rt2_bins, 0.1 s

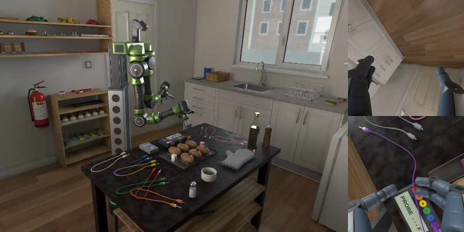R 451 -135 872, 28 24 -93, 35 -93 -14, 33, tips 0 -26 129, 12 25 131, -12 25 131. L 251 656 871, 29 59 -76, -89 -12 -44, 126, tips 0 75 145, 12 -74 147, -12 -74 147. Base. Camera 357 -1880 1549, -1 95 -32, 100 2 2

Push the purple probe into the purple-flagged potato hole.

0 132 136 126 127 120 140 186 128 128 128 128 128 128 128 128 128 128 128 128 128 128 128 0 128 128 128 128 128 128 128 128 128 128 128 128
